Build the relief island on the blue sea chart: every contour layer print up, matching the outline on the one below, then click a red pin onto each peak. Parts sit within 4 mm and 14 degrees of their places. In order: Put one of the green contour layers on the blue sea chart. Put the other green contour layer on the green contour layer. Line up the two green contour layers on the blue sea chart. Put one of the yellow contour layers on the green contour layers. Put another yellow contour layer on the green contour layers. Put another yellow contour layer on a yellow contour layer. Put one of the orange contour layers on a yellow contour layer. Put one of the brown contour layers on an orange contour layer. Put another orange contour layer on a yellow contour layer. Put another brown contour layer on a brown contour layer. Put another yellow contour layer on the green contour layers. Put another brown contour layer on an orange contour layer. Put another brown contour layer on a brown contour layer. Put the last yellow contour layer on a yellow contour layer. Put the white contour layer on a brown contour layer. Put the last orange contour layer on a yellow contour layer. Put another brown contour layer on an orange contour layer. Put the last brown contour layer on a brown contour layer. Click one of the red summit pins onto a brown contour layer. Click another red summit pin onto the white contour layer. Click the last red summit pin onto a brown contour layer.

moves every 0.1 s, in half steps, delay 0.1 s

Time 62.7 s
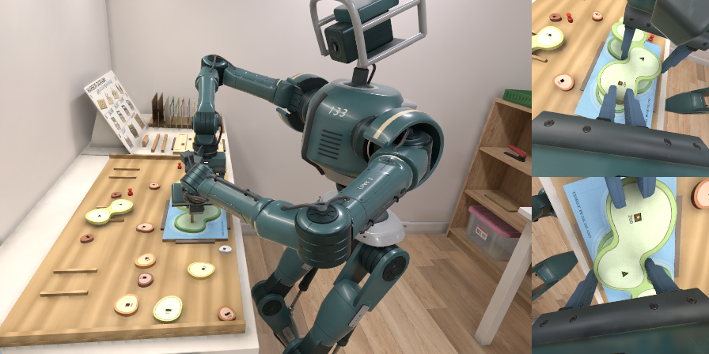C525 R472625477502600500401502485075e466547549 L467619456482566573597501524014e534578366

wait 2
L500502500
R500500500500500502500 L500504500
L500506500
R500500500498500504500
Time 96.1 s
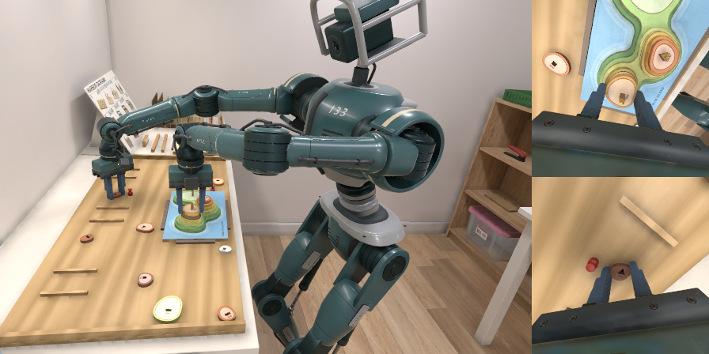C525 R400642494500600500446499416031e463569531 L465629461501600500597499523045e510557402

hold
L500502500
hold
R500498500 L500498498
R502482500500502500500 L498480496
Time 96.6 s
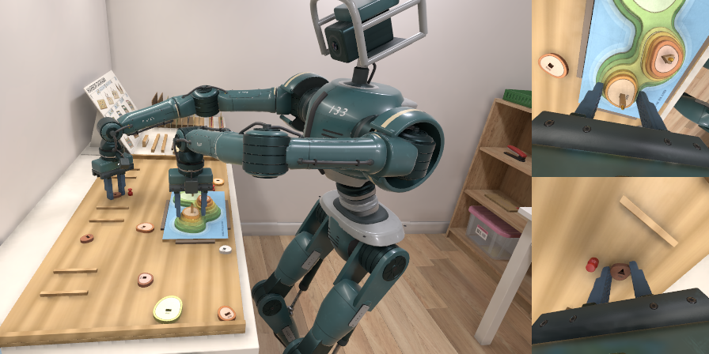C525 R400642494500600500446499416031e463569531 L465631461500600500597499523055e510559403

R510462498500508500500 L496460486
R536454491500526500500 L487450458e511468472
R564458485500548500500 L478450430
R588466478500568498500 L472454417
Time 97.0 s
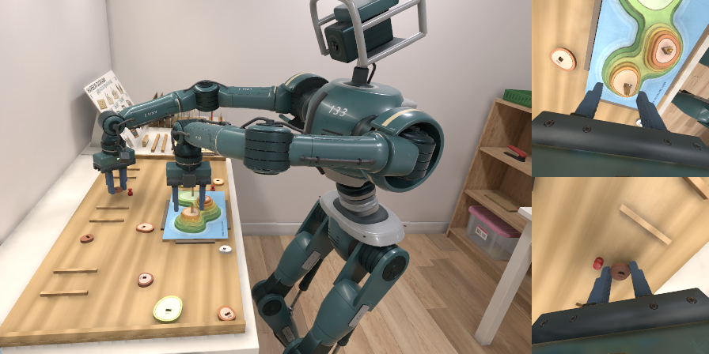C525 R403635493499600500438499421031e463564537 L464624457500600500597500523055e511555399

R601472474500578498500e513462556 L474458419
R607478474500584498500e513466546 L478466432
R611478472498586498500e513468538 L483476450
R613478471498586498500e511474528 L489486472
